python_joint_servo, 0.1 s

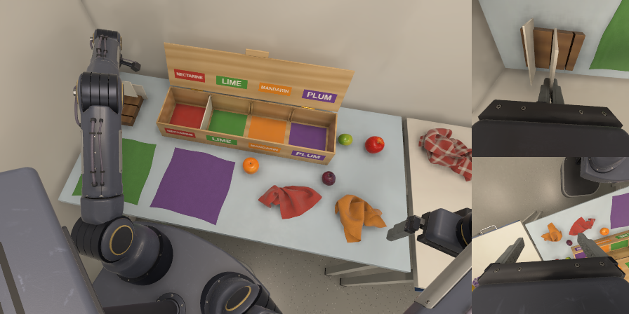R joints 22 -7 6 76 -19 104 -22, 305 -417 472, 0 0 -100, 0 100 0, 110. L joints 11 52 -45 54 0 62 71, 522 592 158, -9 33 -94, -96 -26 0, 3. Torso joints 567. Base. Camera 92 -141 1003, 39 19 -90, 44 -90 0
right.servo_j([0.392, -0.117, 0.104, 1.320, -0.333, 1.822, -0.391])
right.gripper.move(0.110)
left.servo_j([0.192, 0.915, -0.779, 0.942, -0.007, 1.086, 1.235])
left.gripper.move(0.003)
torso.move(0.567)
base.move(0.000, 0.000, 0.000)

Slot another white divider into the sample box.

left.servo_j([0.153, 0.863, -0.784, 0.965, -0.034, 1.111, 1.191])
left.gripper.move(0.000)
base.move(0.000, 0.000, -0.001)
